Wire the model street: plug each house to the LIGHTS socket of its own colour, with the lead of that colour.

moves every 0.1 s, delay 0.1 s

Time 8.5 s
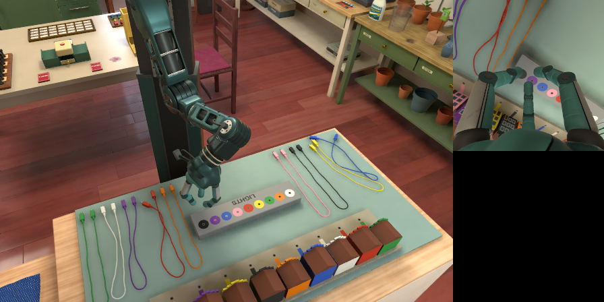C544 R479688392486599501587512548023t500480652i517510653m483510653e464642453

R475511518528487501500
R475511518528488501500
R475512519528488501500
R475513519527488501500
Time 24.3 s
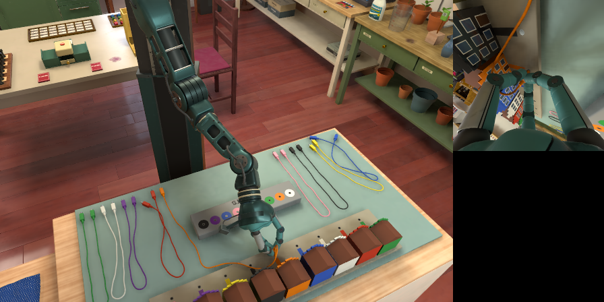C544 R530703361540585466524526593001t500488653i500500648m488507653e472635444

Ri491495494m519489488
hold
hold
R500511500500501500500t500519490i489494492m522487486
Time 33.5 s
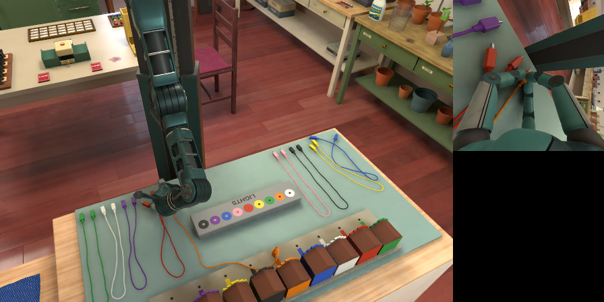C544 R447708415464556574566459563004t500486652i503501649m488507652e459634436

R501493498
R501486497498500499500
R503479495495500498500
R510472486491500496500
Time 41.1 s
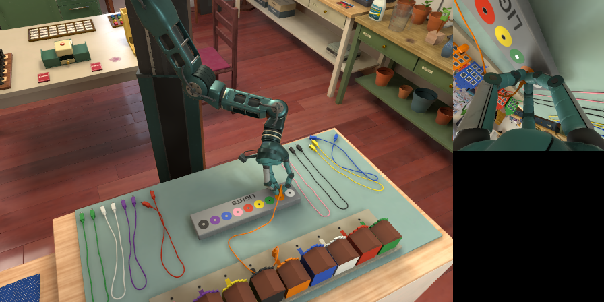C544 R540700411522586454562524575001t500487651i501500648m489507651e478642471

R501504497
R501499497
R501498497
hold
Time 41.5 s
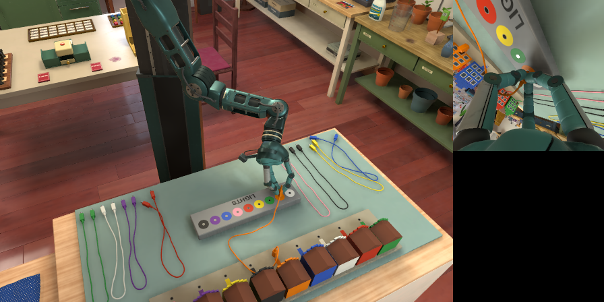C544 R540700411522586455561524575001t500487651i501501649m489507651e477642471

hold
Rt500511494i489494492m515491491
Rt500504498i496498497m505497497
R500500500t500499500i501500500m499500500
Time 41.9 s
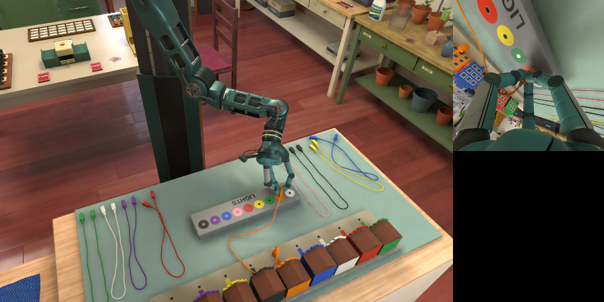C544 R540699411522587455561524575002t500487651i501501649m488507651e477642471

Rt500499500i501501500
Rt500498500i502501500m499501500
Rt500498500i502501500m499501500
Rt500495500i507504501m496502500
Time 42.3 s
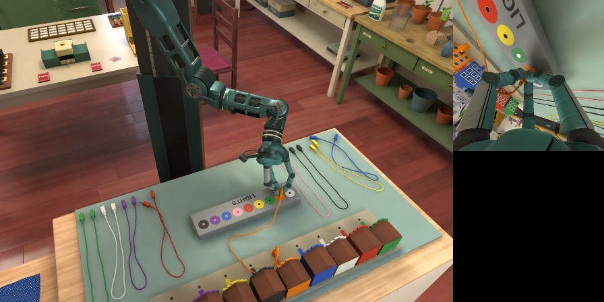C544 R540699411522586455561524575006t500484652i503502649m486508652e477642471

Rt500495500i512507502m495503500
Rt500497501i512507503m496502501
Ri509505503m499501501
Ri505503502
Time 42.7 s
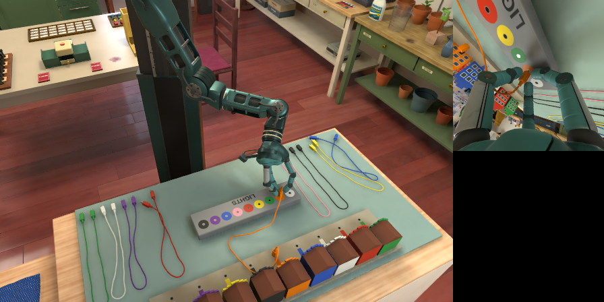C544 R540700411522587455561524575021t500479652i514508651m482510652e477642471

hold
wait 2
R500499500
hold
hold
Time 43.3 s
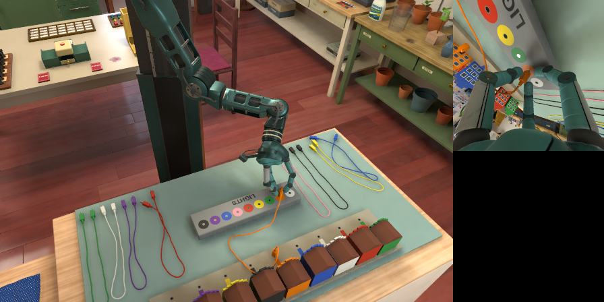C544 R540699411522586455561524575023t500480653i517510652m482510652e477642471

R500500500
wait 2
R501500499498501500500
R501499498497501500500
R501499498497501500500
R500500499
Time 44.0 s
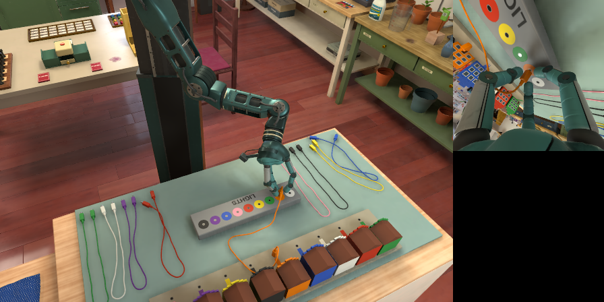C544 R541699410521585452562526574023t500480653i517510652m482510652e478642471

hold
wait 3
R499501500
hold
hold
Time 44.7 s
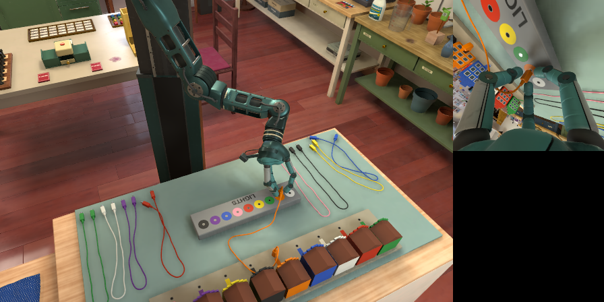C544 R541699410521585451562527574023t500480653i517510652m482510652e478642471

hold
Rt500505500i496498500m504497500
hold
Rt500505500i496498500m505497500
Rt500505500i496498500m505497500
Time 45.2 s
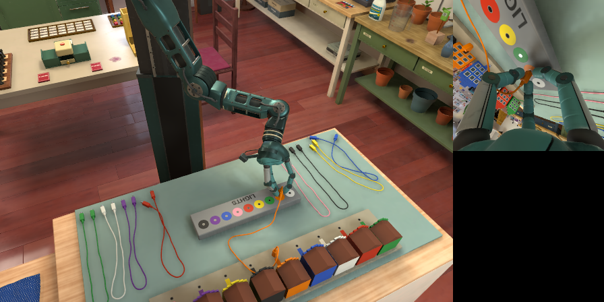C544 R540699410521585451562527574016t500484653i514508652m486508653e478642471

Rt500505500i496498500m505497500
Rt500500499i496498500m500500499
Rt500500499i496497500
Ri496497500
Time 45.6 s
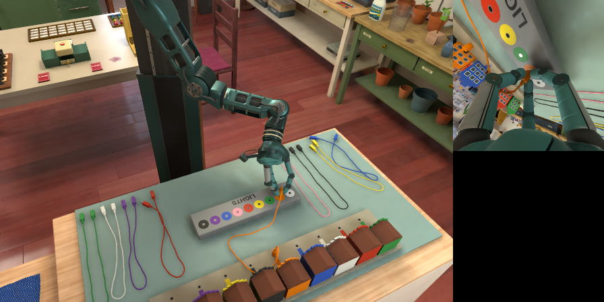C544 R540699410521585451562527574011t500485653i510506653m487508653e478642471

Ri495497500
Ri497498500
Rt500505498i496497497m506497498
Rt500508496i492496494m510494495
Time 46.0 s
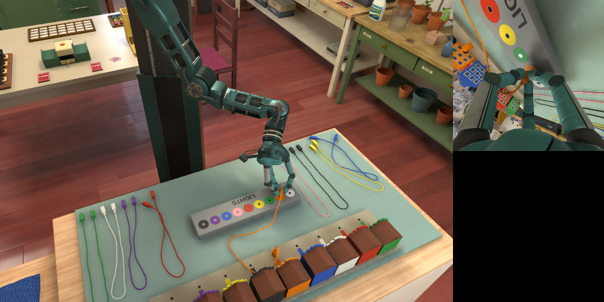C544 R540699410521585451562527574009t500485653i506504653m486508652e478642471

Rt500508496m510494495
Rt500508496i493496495
hold
hold
hold
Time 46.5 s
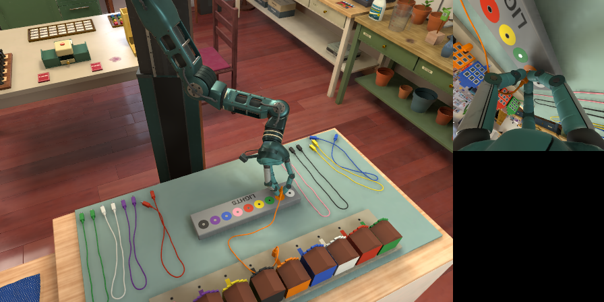C544 R540699410521585452562527574006t500487652i505503651m488507652e478642471

hold
R500498500
hold
hold
Ri494497497m510494495
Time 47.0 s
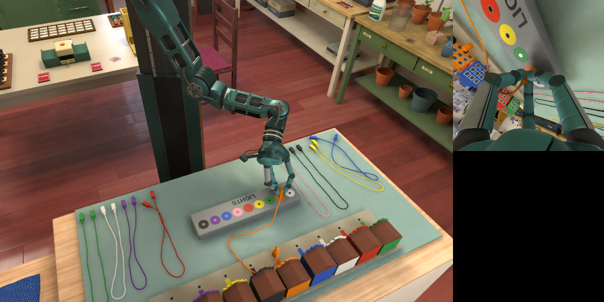C544 R540699410521585452562527574006t500487652i505503651m488507652e478642471

hold
R500499500501500500500t500509496i492496495m511493493
R500501499503500501500t500513494i487493492m516490490
R500503499505500502500i487492491m517490489
R500506499506500503500t500514493i486492491m518489489
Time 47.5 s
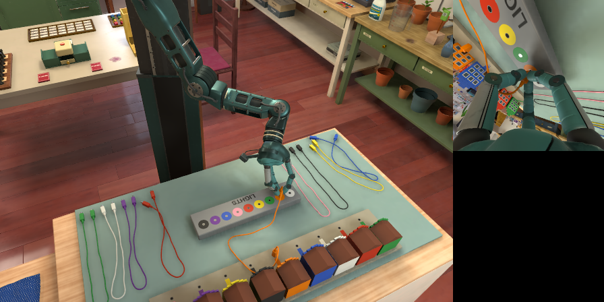C544 R540699410520586454562525574005t500487652i504503651m488507652e478641471

R500508499506500503500t500516492i484491489m520488487
R500509499504500503500t500518490i483490487m522486485
R500510499i482490487m523486484
R500510499t500518489m523486484
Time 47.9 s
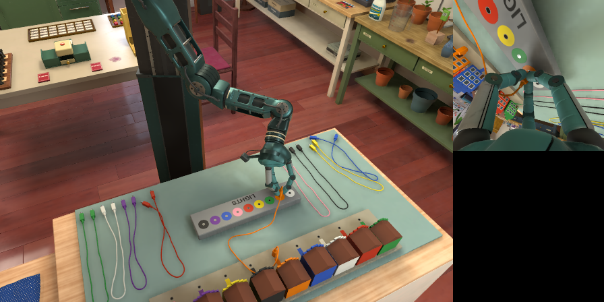C544 R541700410517589459562523575003t500488652i503502650m488507651e481640469

Rm523486484
hold
hold
R500510499499500500500t500518490m522485484
R499510500498500499500i483491488m522485484
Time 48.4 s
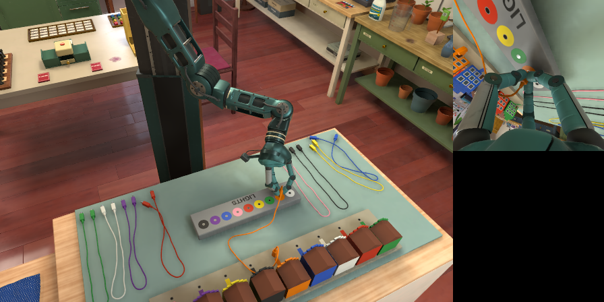C544 R541700410517589459562523575003t500488651i503502650m488507651e481639469

R499510499502500497500i481489485m522487485
R499509497506500498500
R500509496506500502500
R502509497504500506500
